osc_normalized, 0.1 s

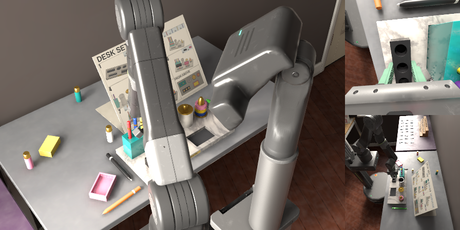R 400 -209 846, 0 0 -100, 100 0 0, 39. Base. Camera -417 381 1926, 59 -45 -67, -62 -78 -2

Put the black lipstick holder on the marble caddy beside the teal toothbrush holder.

[0.000, 0.000, -0.017, 0.000, 0.000, 0.000, 0.46, 0.000, 0.000, 0.000]
